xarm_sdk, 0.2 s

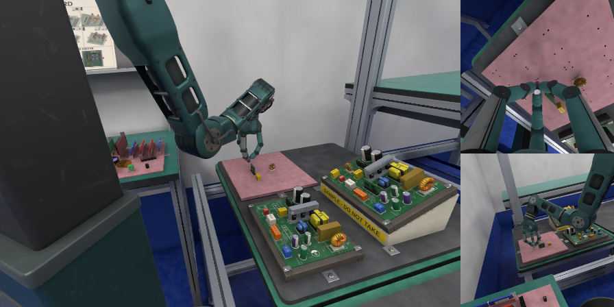R 473 -48 5, 0 0 -100, -50 -87 0, 8, tips 0 -12 152, 11 6 152, -11 6 152. Base. Camera -208 -304 334, 83 40 -40, 41 -91 -6
arm.set_servo_cartesian([473.4, -48.2, 5.2, 179.9, -0.1, -29.9])
arm.set_gripper_position(44)
arm.move_thumb(0.0, -11.6, 151.8)
arm.move_index(10.5, 6.1, 151.7)
arm.move_middle(-11.0, 6.3, 152.3)
base.move(0.0, 0.0, 0.0)

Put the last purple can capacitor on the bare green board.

arm.set_servo_cartesian([461.2, -57.2, 33.6, 179.9, -0.1, -33.3])
arm.set_gripper_position(0)
arm.move_thumb(0.0, -3.5, 147.4)
arm.move_index(0.3, 0.5, 145.7)
arm.move_middle(0.3, -0.3, 145.9)
